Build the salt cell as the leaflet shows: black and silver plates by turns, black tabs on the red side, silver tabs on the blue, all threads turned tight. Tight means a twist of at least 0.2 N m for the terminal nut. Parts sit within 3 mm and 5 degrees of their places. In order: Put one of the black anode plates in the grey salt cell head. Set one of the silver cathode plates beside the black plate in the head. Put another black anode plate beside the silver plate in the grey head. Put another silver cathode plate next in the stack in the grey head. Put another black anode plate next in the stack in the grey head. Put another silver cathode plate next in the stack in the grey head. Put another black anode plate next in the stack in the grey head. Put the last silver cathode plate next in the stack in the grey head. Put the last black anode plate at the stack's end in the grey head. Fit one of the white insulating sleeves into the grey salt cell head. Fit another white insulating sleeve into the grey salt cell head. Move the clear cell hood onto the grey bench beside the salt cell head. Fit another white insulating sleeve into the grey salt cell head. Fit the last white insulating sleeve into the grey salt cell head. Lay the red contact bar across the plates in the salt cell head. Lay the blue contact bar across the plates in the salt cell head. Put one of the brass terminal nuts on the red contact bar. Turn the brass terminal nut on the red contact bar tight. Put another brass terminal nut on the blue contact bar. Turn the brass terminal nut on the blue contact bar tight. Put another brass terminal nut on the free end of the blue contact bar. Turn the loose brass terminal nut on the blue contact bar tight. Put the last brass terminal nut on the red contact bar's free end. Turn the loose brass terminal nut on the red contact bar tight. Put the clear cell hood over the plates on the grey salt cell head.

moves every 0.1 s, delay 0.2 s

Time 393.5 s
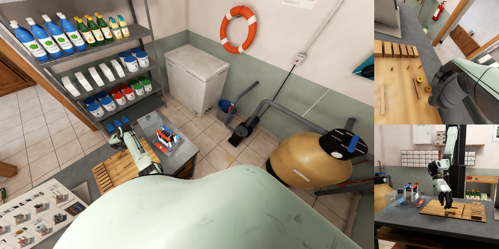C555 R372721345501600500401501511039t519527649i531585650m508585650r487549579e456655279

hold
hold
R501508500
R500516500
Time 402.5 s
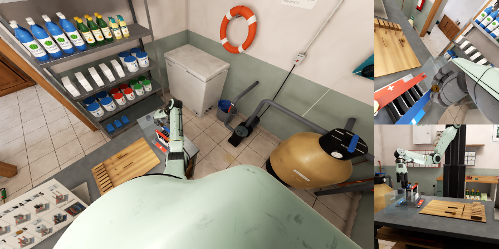C555 R449699383500600499407500537015t519538648i530572649m508572649r487548576e484652294

R498499500501535500500t504526490i498488496m500488495r500501497
R499499501501533500500t505524491i498489496m501489496r500501497
R499499501501532500500t505522492i498491496m501490496r500501497
R499499501500532499500t505520493i498492497m500491496r500501497
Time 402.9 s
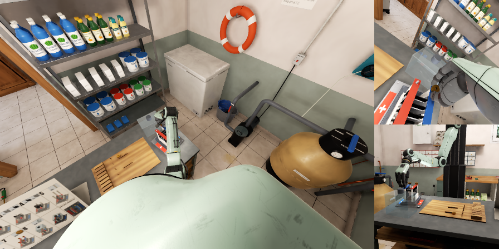C555 R449699383500600500440500580013t518540648i531571649m507572649r487549572e483659281

R499499501500532499500t504518495i498493498m500492497
R498499501501532500500t504517495r500501498
R499499501501532500500r500502499
R499500501500533499500t504517495m500493497
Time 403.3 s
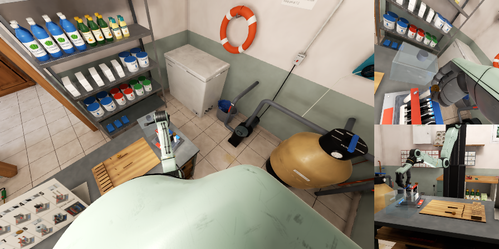C555 R449699383500600499484501599014t519539648i531572649m508572649r487550569e479662274

R499500501500533499500t503516495i498493497
R499500501500533499500t503515496i499494498m500494498
R499500501500535499500
R499499501500537499500t504516495i499493498
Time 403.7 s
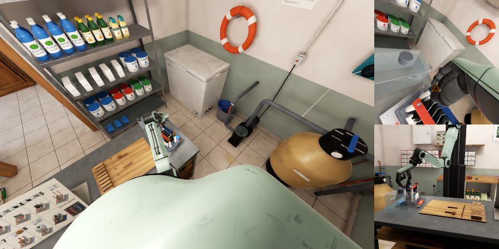C555 R449699383499600500540500592014t518539648i531572649m508572649r487552568e472660276

R499499501500539499500
R499500501500540499500
R500499501500538499500
R500499501499524500500t504514496
